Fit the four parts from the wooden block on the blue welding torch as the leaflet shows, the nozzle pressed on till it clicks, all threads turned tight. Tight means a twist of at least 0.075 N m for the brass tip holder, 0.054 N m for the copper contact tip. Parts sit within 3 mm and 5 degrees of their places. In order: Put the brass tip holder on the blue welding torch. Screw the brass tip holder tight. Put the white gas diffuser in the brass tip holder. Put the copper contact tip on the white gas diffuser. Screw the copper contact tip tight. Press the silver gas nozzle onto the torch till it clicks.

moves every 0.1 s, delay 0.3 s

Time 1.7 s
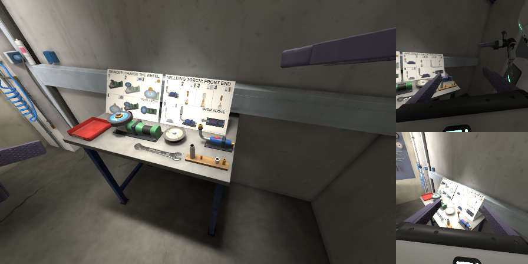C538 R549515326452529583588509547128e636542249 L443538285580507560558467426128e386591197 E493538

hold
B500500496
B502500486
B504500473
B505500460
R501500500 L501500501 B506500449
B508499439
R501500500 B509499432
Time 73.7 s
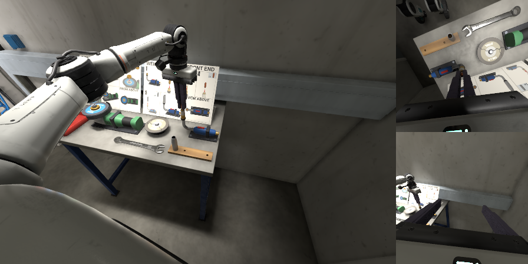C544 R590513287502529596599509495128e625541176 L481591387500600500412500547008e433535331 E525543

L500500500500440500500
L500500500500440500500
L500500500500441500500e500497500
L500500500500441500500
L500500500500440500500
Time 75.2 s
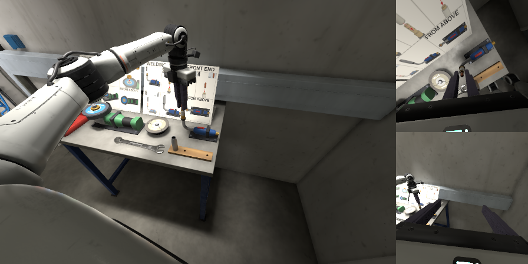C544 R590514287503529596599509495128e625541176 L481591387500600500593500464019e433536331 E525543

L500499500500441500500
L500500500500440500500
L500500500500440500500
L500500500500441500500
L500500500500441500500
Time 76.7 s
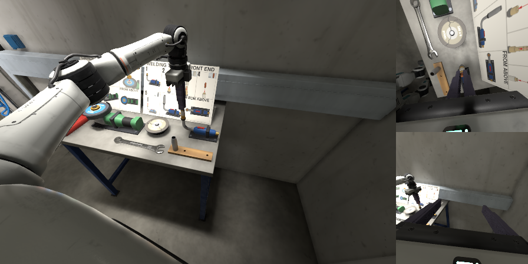C544 R590514287503529596599509495128e625541176 L481591387500600500551500586008e433537331 E525543

L500500501501559500500
L500500501501559500500
L500500501500559500500
L500500501500560500500
L500500501501560500500
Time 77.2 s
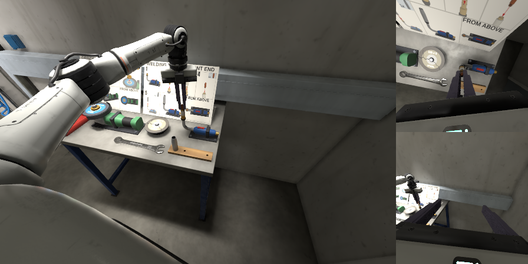C544 R590514287502529596599509495128e625541176 L481591387500600500600500491008e433536331 E525543

L500500501501559500500
L500500501500559500500
L500500501500559500500
L501500500500560500500
L501500500500560500500
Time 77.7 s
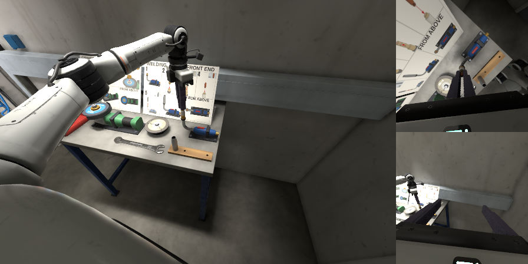C544 R590514287502529596599509495128e625541176 L481591387500600499526500403008e433536331 E525543

L500500500500559500500
L500500500500559499500
L500500500500559500500
L500500500500559500500
L500500500500560500500
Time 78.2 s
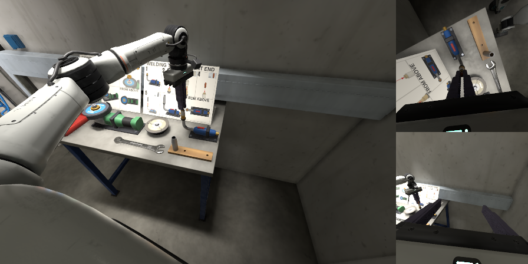C544 R590514287502529596599509495128e625541176 L481592387500600500432500426008e433536331 E525543

L500500500500560500500
L500500500500555500510
L500500500500535500500
L500500500500513500500
hold
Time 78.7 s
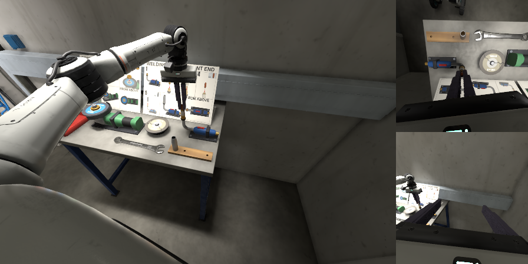C544 R590514287503529596599509495128e625541176 L481592387500600500404500528008e433536331 E525543

L500500500500500500500
hold
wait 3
L500500500500475500500
L500500500500450500500
L500500500500441500500
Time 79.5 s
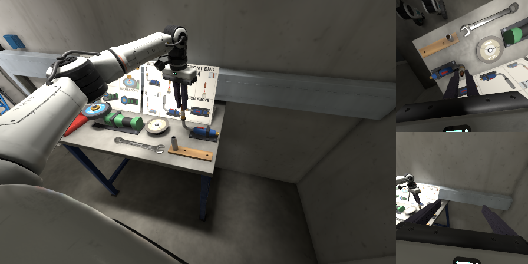C544 R590514287502529596599509495128e625541176 L481592387500600500412500548018e433536331 E525543

L500500500500441500500
L500501500500441500500
L500501500500440500500
L500500500500440500500e499497499
L500500500500441499500
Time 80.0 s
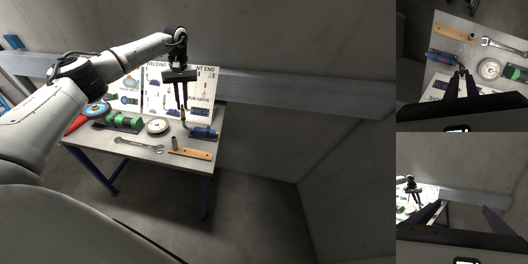C544 R590514287502529596599509495128e625541176 L481591387500600500409500459018e433536331 E525543

L500500500500441499500
L500500500500440500500
L500500500500440500500
L500500500500441500500
L500500500500441500500
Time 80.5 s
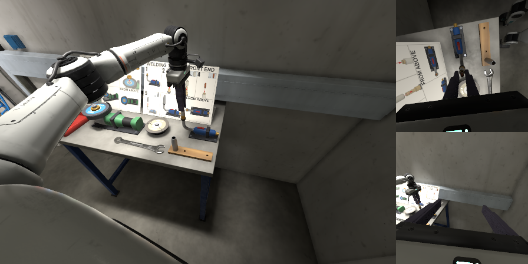C544 R590514287503529596599509495128e625541176 L481592387500600500508500400018e433536331 E525543

L500500500500440500500
L500500500500440500500
L500500500500441500500
L500500500500441500500
L500500500500440500500
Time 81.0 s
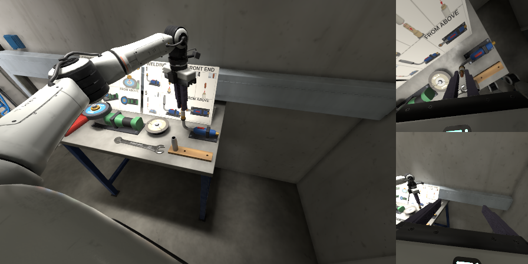C544 R590514287502529596599509495128e625541177 L481592387500600500593500464018e433536331 E525543

L500500500500440500500
L500500500500441500500
L500500500500441500500
L500500500500440500500
L500500500500440500500
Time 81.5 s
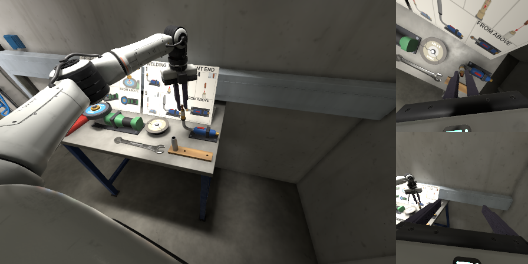C544 R590514287503529596599509495128e625541177 L481592387500600500573500568018e433537331 E525543

L500500500500445500481
L500500500500466500500
hold
hold
hold
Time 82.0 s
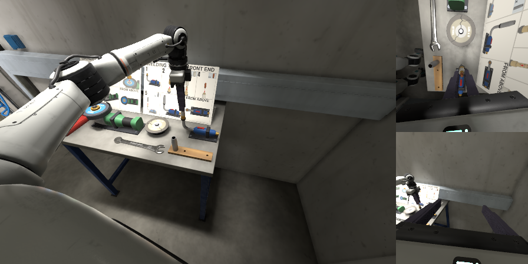C544 R590514287503529596599509495128e625541177 L481592387500600500486500599018e433538331 E525543

hold
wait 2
L500500500500525500500
L500500500500549501500
L500500500500558501500
L500500500500559500500
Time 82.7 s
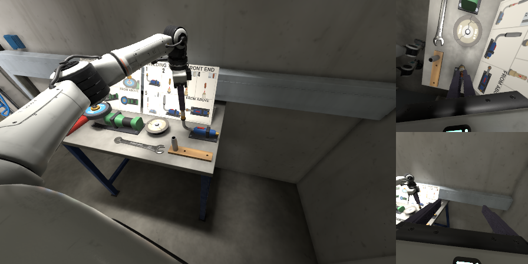C544 R590514287503529596599509495128e625541177 L481592387500600500499500600008e433538331 E525543

L500500501500559500500
L500500501500559500500
L500500501500560500500
L500500501501560500500
L500500501501559500500
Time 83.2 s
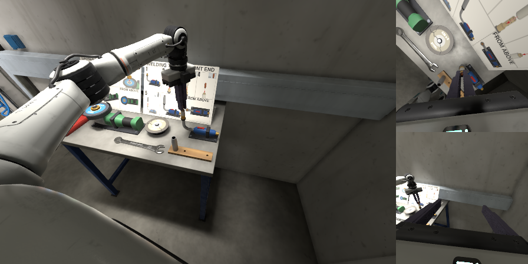C544 R590514287503529596599509495128e625541177 L481592387500600499583500555008e434537331 E525543

L500500501500559500500
L500500501500559500500
L500500501501559500500
L500500501501560499500
L501500501500560500500
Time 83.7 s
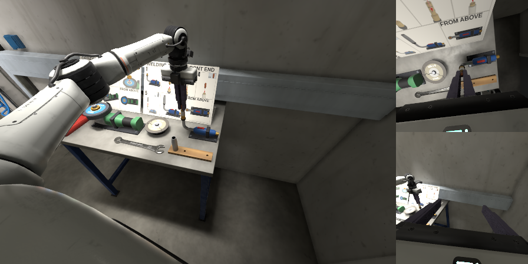C544 R590514287502529596599509495128e625541177 L481592387500600499580500440008e433537331 E525543

L501500501500559500500
L501500500500559500500
L501499500500560499500
L501498500500560499500
L501497500500559500500
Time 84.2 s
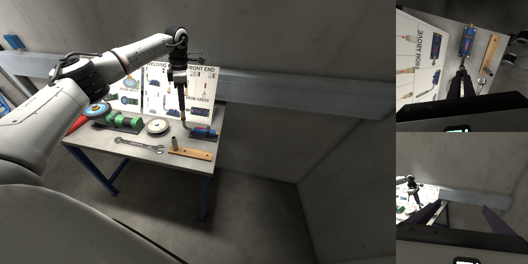C544 R590514287502529596599509495128e625541177 L481592387500600499493499400008e433536331 E525543

L500497500500559500500
L500496500500560500500
L500496500500560500500
L500497500500560500500
L500497500500556500500
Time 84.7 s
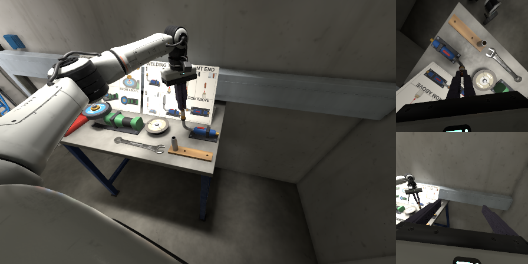C544 R590514287502529596599509495128e625541176 L481592387500600500407500462009e433536331 E525543

L500497499500535500500
L500497499500513500500
hold
hold
L500498499501500500531
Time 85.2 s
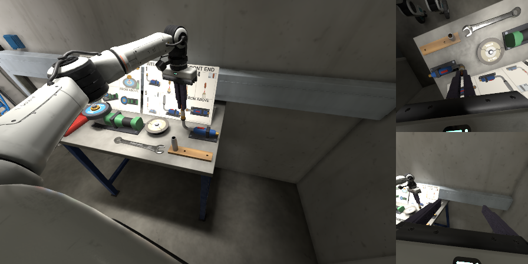C544 R590514287503529596599509495128e625541176 L481592387500600500411500546008e433535331 E525543

L500499499
hold
hold
hold
hold
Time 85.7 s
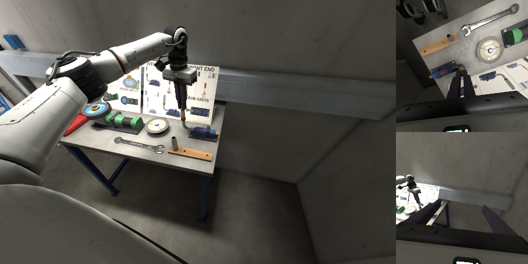C544 R590514287503529596599509495128e625541176 L481592387500600500411500546014e433536331 E525543

hold
hold
hold
L500487500499498500500
L500474500500493500500
L499471497501478499500
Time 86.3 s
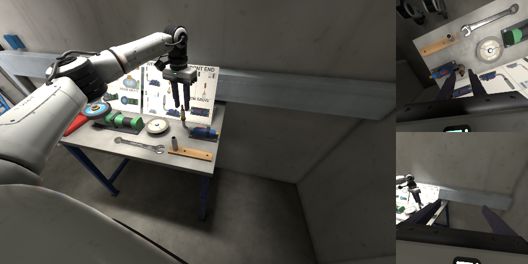C544 R590514287502529596599509495128e625541177 L481591387500600500412500547039e433535331 E525543

L498479492502463498500
L495490487504456496500
L494500482505454494500
L493505479505454492500e460506490
L493506478504454491500e464505489
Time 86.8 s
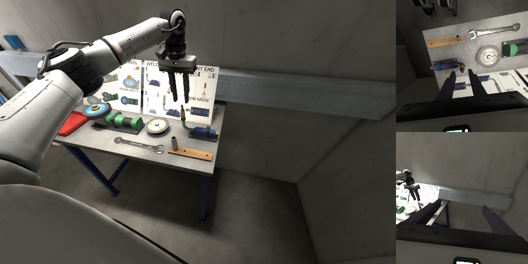C544 R590514287502529596599509495128e625541177 L481580385502600503400501509039e427532330 E525543

L493505478503455490500e466506487
L493505478503455488500
L493505479502455487500
L494504479501456486500
L494505479500456484500
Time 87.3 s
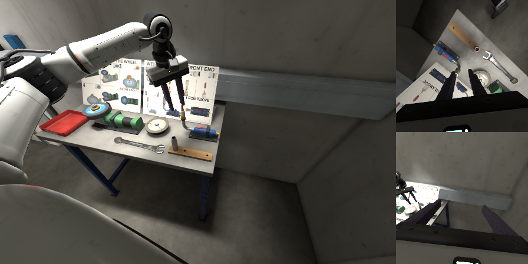C544 R590513287502529596599509495128e625540176 L477582372509598519436521426039e407534323 E525543

L493505478500456483500
L493506478500457482500
L494507479499458480500
L494511480499459478500
L494516482499460477500
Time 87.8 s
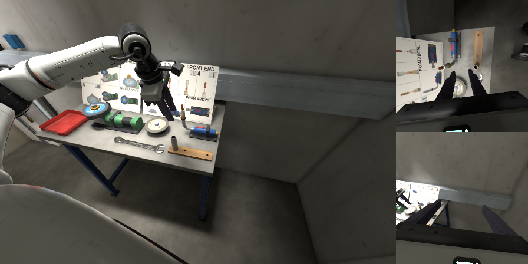C544 R590513287502529596599509495128e625540176 L473584362516594531510530405039e393538313 E525543

L495525484501463476500
L497533488502467476500
L500539494504479480500
L502540501507490487500
L503533503507497493500
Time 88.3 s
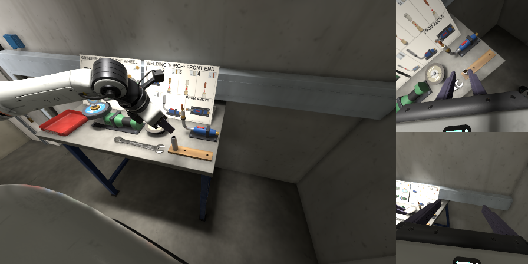C544 R590513287502529596599509495128e625540176 L470596352526583550583507445039e380542299 E525543

L503523503505500496500
L501512502
L500504501
hold
hold
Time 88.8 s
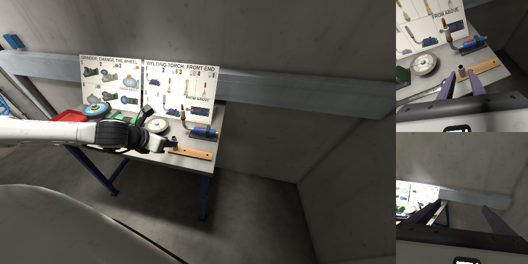C544 R590513287502529596599509495128e625540176 L471611352533573560588500452039e378545296 E525543

hold
L502507504
L504514508
L505517511e509506511
L505516511e509504511
L505513510
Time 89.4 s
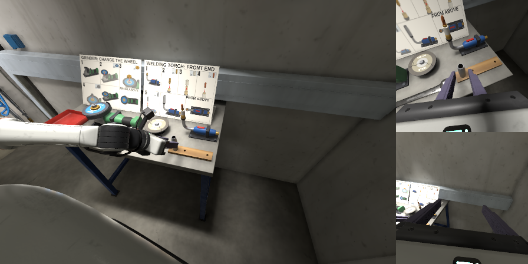C544 R590513287503529596599509495128e625540176 L472614354533573560588500452039e379546298 E525543

L504511508
L503506504
hold
hold
L500500500500500500461
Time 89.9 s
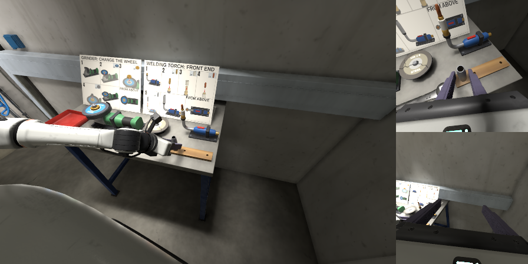C544 R590513287503529596599509495128e625541176 L475621359533573560588500452039e383548302 E525543

hold
hold
hold
hold
L499500500
hold
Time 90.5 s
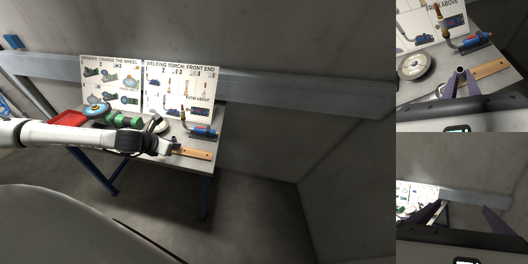C544 R590513287502529596599509495128e625541176 L475621359533573560588500452024e383549303 E525543

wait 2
L500494500
L500486500
L501472500
L501460500
L500451500
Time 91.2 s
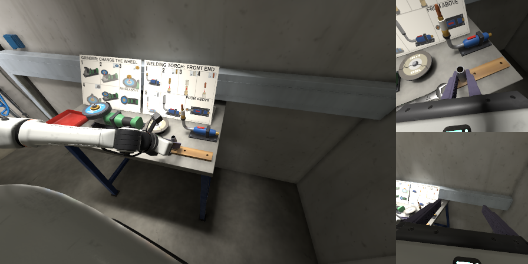C544 R590513287503529596599509495128e625541176 L475617359533573560588500452024e382548302 E525543

L500445501
L501443503
L502445507
L505451520
L509460534500499500500e517493522
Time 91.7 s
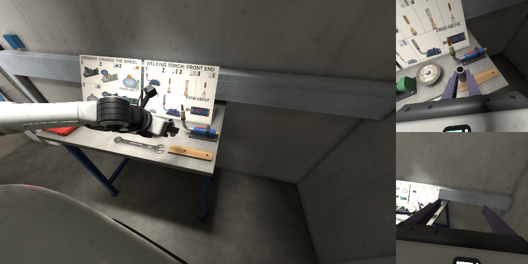C544 R590513287503529596599509495128e625541176 L475589360533573560588500452024e380542300 E525543

Re502501502 L513474545e523494526
Re499500499 L514487551e524497526
L512497548
L510504541
L506512525
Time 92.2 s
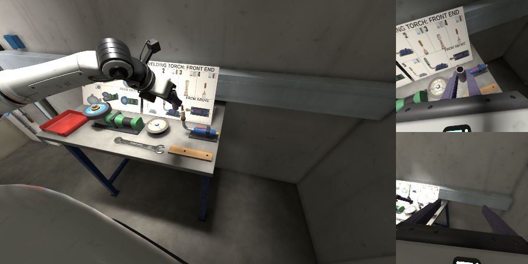C544 R590513287503529596599509495128e625541176 L481573381532574559588499453024e390539311 E525543

L502516510
L500511502
L499505500
hold
hold
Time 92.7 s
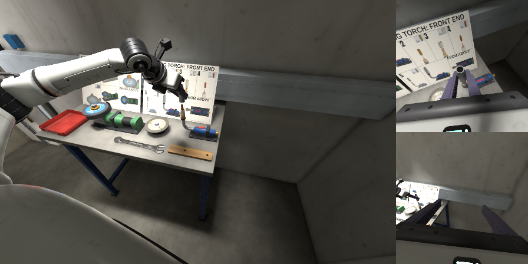C544 R590513287503529596599509495128e625540176 L483578390532573560588500453024e395541315 E525543

L500510500
L500520499
L500521499
L500516500
L500513500
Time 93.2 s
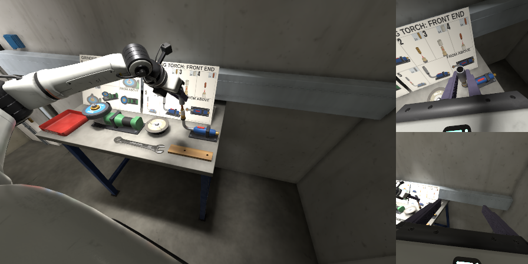C544 R590513287502529596599509495128e625540176 L483584390532573560588500453024e395542315 E525543

L500511500
hold
L500502500
hold
hold
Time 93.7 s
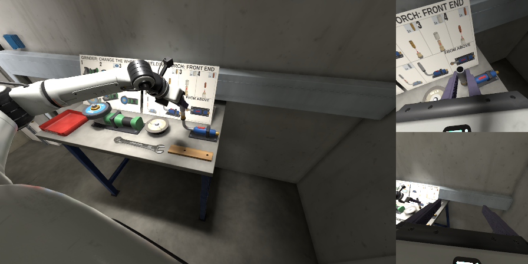C544 R590513287502529596599509495128e625540176 L483590390532573560588500453024e394544314 E525543

L500506500
L500512499
L501514499
L500513500
L500507500
hold
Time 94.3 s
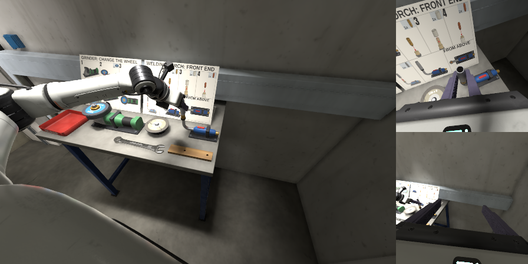C544 R590513287502529596599509495128e625540176 L483594390532573560588500453024e394545314 E525543

hold
L499503499
L498502499
L498502498
L499502498
L502500499
hold
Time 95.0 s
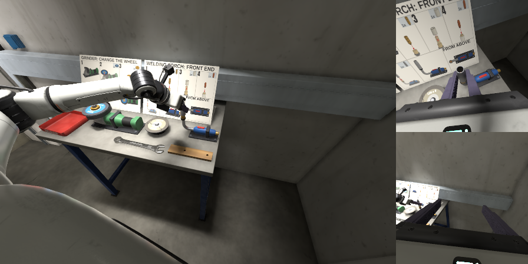C544 R590513287502529596599509495128e625541176 L483595389532573560588500453024e394546314 E525543

L503500499500500500500
L503500500
L503499501
L503499501
hold
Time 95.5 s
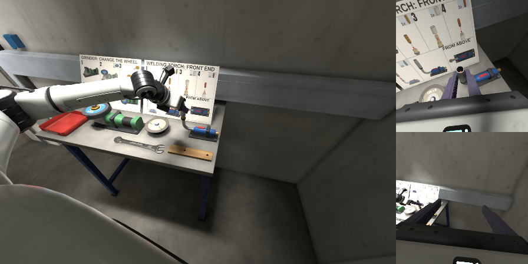C544 R590513287503529596599509495128e625540176 L483596389531573560588501453024e395546315 E525543

L503499501
hold
hold
L501500500
L500501499
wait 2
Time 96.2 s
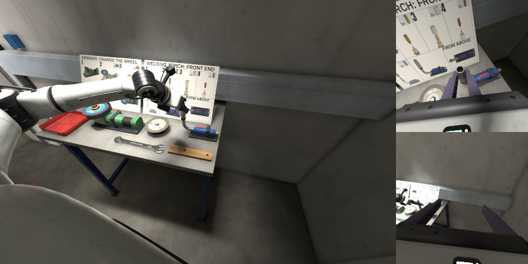C544 R590513287503529596599509495128e625541176 L483596390531574560588500453024e395546315 E525543

L500505500
L501509500
L501511501e501499501
L501512501
L501512502
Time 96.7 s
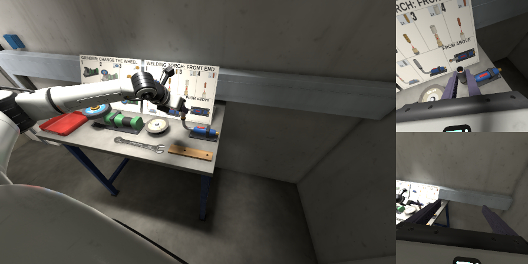C544 R590513287502529596599509495128e625541176 L483597390532573560588500453024e394547314 E525543

L502514502
L502514503
hold
hold
hold
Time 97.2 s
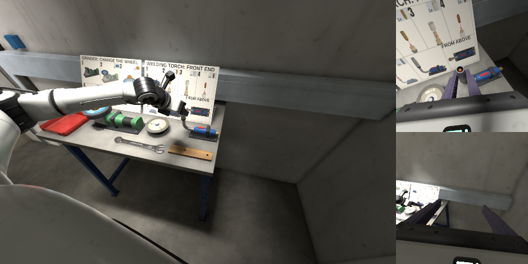C543 R590513287503529596599509495128e625541177 L483599390532573560588500453024e395547315 E525543

L501507501
L501503500
L500500499
L500497499
L500496499
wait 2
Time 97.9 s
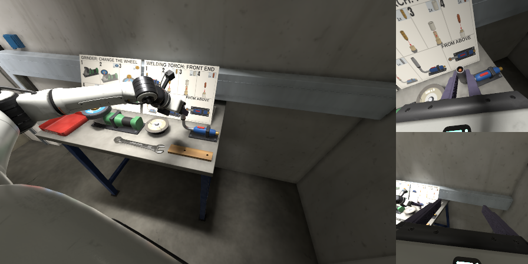C544 R590513287502529596599509495128e625540176 L483599389532573560588500453024e394546314 E525543

L500499499
L500501500500500500524
hold
hold
hold
L500501500
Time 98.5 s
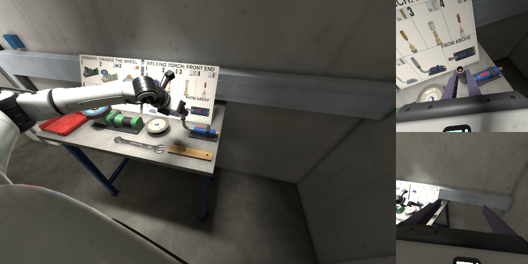C544 R590513287503529596599509495128e625541176 L483599390532573560588500453024e394546314 E525543

hold
L499498499
L496489494
L493479488
L491468483
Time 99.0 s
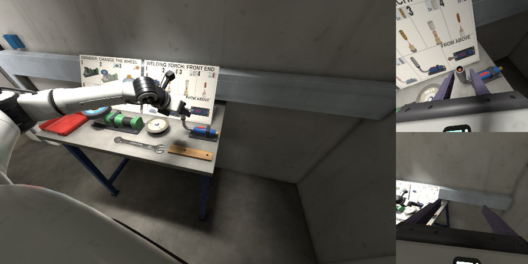C544 R590513287502529596599509495128e625541176 L483600389532573560588500453048e394546314 E525543

L490461481
L490457482
L491456484
L494464488
L496476492
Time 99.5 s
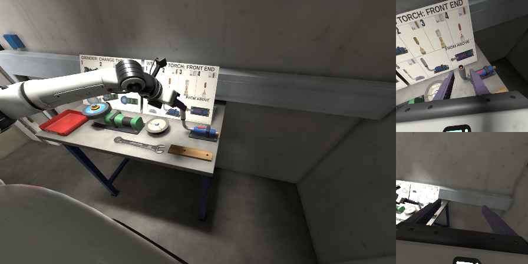C544 R590513287502529596599509495128e625541176 L477579380532573560588500453048e388541309 E525543

L498488496
hold
hold
hold
hold
